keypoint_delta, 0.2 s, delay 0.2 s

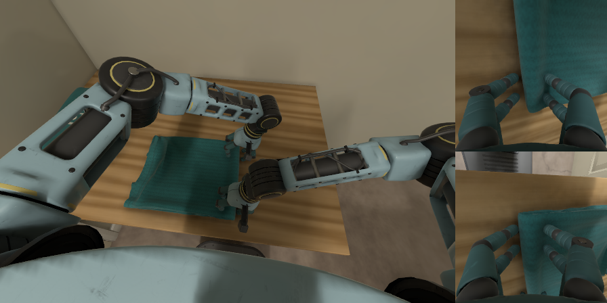R 12 551 154, -31 95 4, -94 -31 13, 38, tips 19 -27 131, 19 27 131, -19 27 131, -19 -27 131. L 32 551 339, -30 95 4, -94 -31 13, 38, tips 18 27 131, 19 -27 131, -19 -27 131, -19 27 131. Base. Head 8 58. Camera 1374, 0 85 53, 100 0 0

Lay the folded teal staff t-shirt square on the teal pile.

R500502500487496502512504499t500507498i500490498m500489498r500511498 L500502500515506497485496501t500492498i500513496m500513496r500488497 B500500500 E501500
